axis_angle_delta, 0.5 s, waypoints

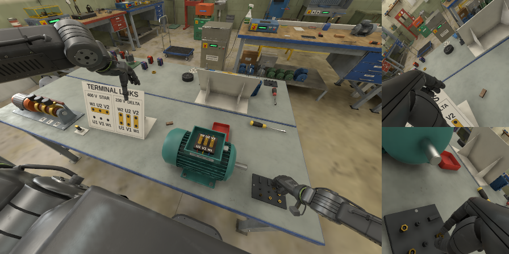R 396 -276 66, 0 0 -100, 86 51 0, 0, tips 13 30 104, 13 48 105, 6 37 56, -8 35 50, -18 34 45. L 443 369 404, 0 0 -100, -98 -21 0, 81, tips 13 10 103, 18 -89 104, 3 -90 105, -11 -90 102, -24 -88 86. Base. Camera 126 25 678, 61 21 -77, 33 -94 0

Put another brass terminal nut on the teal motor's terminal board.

right position: 1.2 7.9 14.5; rotation: 0.06 -0.01 1.00 4.8; gripper: 0.0; thumb: 0.1 0.6 -0.2; index: 0.1 -0.6 -0.2; middle: 0.0 -0.1 0.0; ring: 0.0 0.0 0.0; little: 0.0 0.0 0.0
left position: 0.0 0.0 0.0
